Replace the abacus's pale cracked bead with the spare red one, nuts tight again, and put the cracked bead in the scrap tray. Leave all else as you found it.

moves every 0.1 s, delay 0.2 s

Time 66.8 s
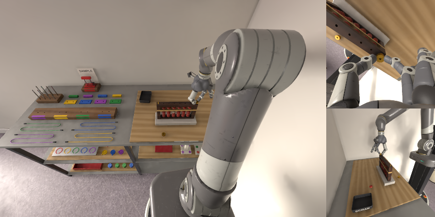C549 R552639389500600500568500573018t500477675i530606672m500519677r470602673e538528300

R499500499500451500500
R499500499500452500500
R499500499500452500500
R499500499500452500500
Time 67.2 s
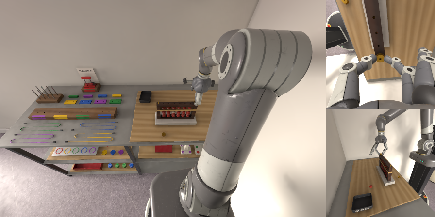C549 R551639389500600500490500599018t500477675i530606672m500519677r470602673e540527300

R499500499499452500500
R499500499499452500500
R500500499500452500500
R500500498500452500500e508501498
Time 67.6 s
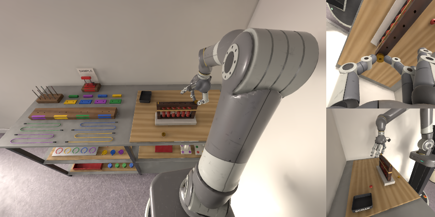C549 R551639389500600500431500573018t500477675i530606672m500519677r470602673e541528300

R500500498500452500500
R500500499500452500500
R500500499500452500500
R500500499499452500500t500508498m500488496r500499500
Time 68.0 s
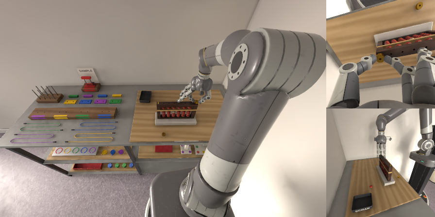C549 R551638388500600500400500507018t500477675i530606672m500519677r470602673e544527299

R500500499499452500500t500503499m500496499
R501500499500453500500t500499500m500501500r500501500
R501500499500468500500t500498500m500502500r500501500
R500500499500488500500t500497500m500503500
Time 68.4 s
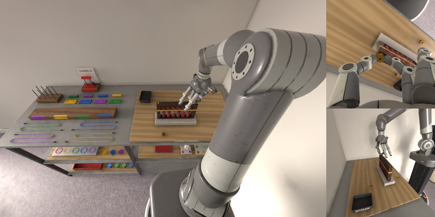C549 R551638388500600500422500437019t500476675i530606672m500519677r470601674e546528299

Rt500496500m500504500
R500500500500502500500
R500500500500517500500
R500500501500537500500i500508494m500503500r500510493
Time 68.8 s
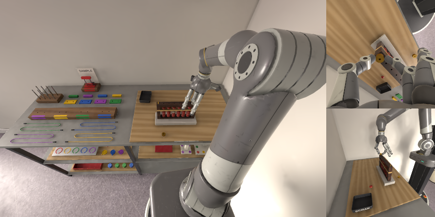C549 R551638388500600500436500423027t500473676i530606672m500523677r470602674e546528299

R499500501500547500500i500510493m500503500r500515489
R500500500500548500500t500499500i500511492r500516489
R500500500500548500500i500511491r500514489
R500500500500548500500i500509493r500509493
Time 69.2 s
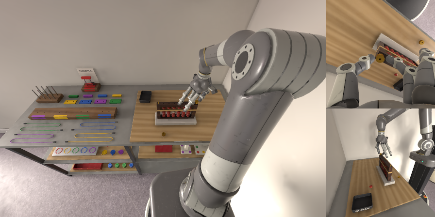C549 R551638388500600500402500478032t500471676i530615665m500526678r470615665e545528299

R500499500500548500500i500507494r500504496
R499499500500548500500r500505496
R500500501500548500500i500502498
R500500501500548499500r500504496
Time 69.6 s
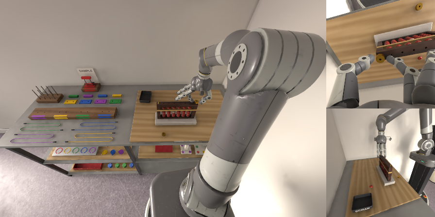C549 R551638388500600500409500542033t500471676i530623658m500527678r470621660e542527299

R500500500500548500500r500501498
R500500500500548500500
R501500500500548500500
R501500501500548500500r500501500
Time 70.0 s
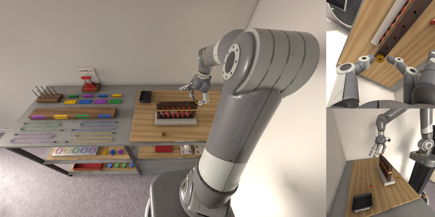C549 R551638388500600500463500593033t500470676i530624657m500527678r470624657e541528300

R500500500500548500500r500500501
R500500500500548500500r500500501
R500500500500548500500
R501500500500548500500
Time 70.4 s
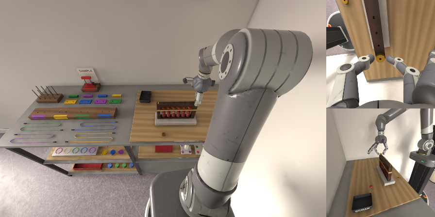C549 R551638389500600500536500593033t500470676i530624657m500527678r470625657e539528300

R501500500500548500500
R500499499500548500500r500501499
R500499499500548499500
R500500500500548499500
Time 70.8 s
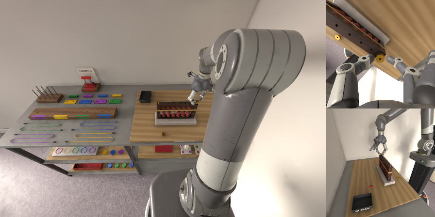C549 R552638389500600500590500544033t500470676i530624657m500527678r470624658e537528300

R500500500500548500500r500502498
R500500500500548500500
R500500499500548500500
R500500499500548500500
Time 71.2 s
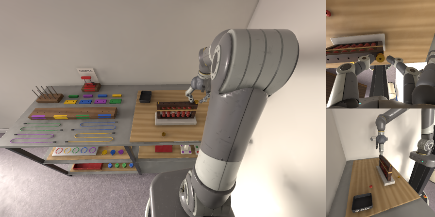C549 R552638388500600500592500462033t500470676i530624657m500527678r470623659e534528301

R500500499500548500500t500504500m500496500r500502498e499500500
R500500500500548500500
R500500500500548500500t500504500
R499500500500548500500t500504500m500496500
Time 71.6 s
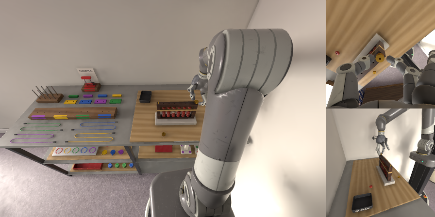C549 R552638388500600500550500413030t500472676i530624657m500525678r470623659e533528301

R499500499500545499500t500504500m500496500
R500500499500527499500t500504500
R500500500500509500500t500501499i500499501r500502498
Rt500505498i500495504m500493497r500499500
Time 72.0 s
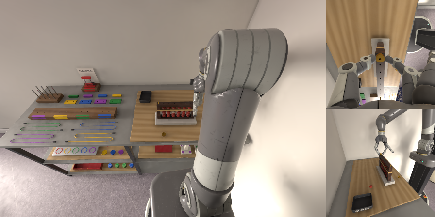C549 R551638388500600500484500401022t500475676i530624657m500521678r470622659e531528300

Rt500509497i500493506m500487495r500496503
R501500499500496500500t500511496i500492506m500485494r500493505
R501500500500479500500t500511496i500492506m500485494r500494505
R501500500500460500500i500492506r500496503
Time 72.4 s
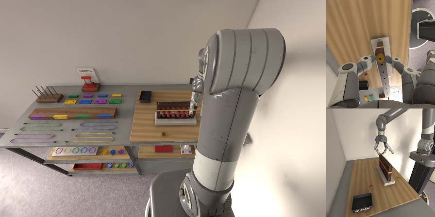C549 R552638388500600500481500402019t500476675i530620661m500519677r470616665e531528301

R501499500500452500500t500511497i500492505m500486495r500498501
R501499500500452500500i500492505r500498501
R501500500500452500500i500492505r500498501
R500500500500452500500i500492505r500495503
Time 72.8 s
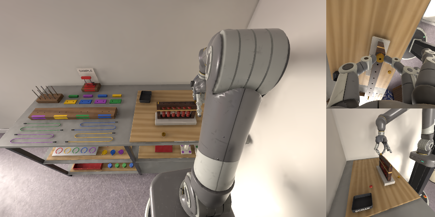C549 R552638388500600500539500408019t500476675i530610668m500519677r470609670e533528300

R500500500500452500500i500492505r500495503
R500500500500451500500i500491504r500495503
R500500500500451500500
R500500500500452500500i500495502r500497501
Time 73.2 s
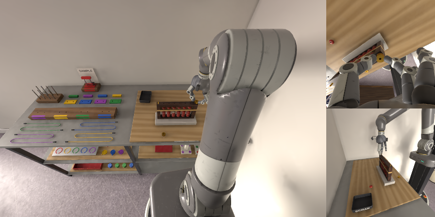C549 R552638388500600500591500460018t500477675i530601674m500519677r470605672e535527300

R500500500500452500500
R500500500500452500500r500498501
R500500500500452500500m500485494r500496502
R500500500500452500500
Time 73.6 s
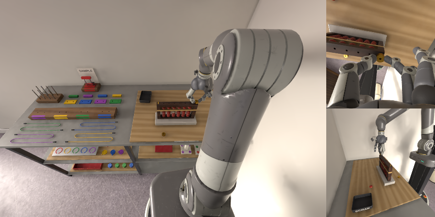C549 R552638389500600500591500542018t500477675i530595676m500519677r470601674e537527300

R499500500499452500500
R499500500499452500500
R499500500500451500500r500498501
R499500500500451500500
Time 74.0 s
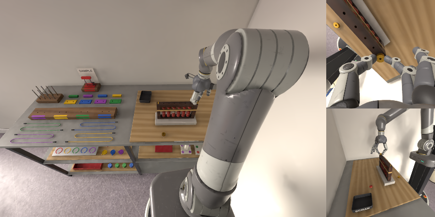C549 R551638389500600500547500588018t500477675i530594676m500519677r470598675e538528300

R499500499500452501500
R499500499500452501500
R499500499500452500500
R499500499500452500500
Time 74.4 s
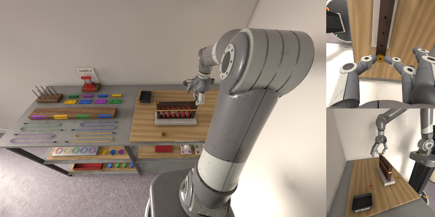C549 R551638388500600500474500596018t500477675i530594676m500519677r470596676e540527299

R499500499500452500500
R499500499500452500500
R499500499500452500500e508500499
R499501499500451500500
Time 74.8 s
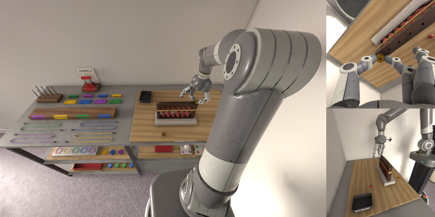C549 R551638388500600500415500553018t500477675i530594676m500519677r470596676e542527299

R500501499500452500500
R500500499500452500500
R500500499500452500500t500506498m500492497
R500501499500452500500t500501500m500499500
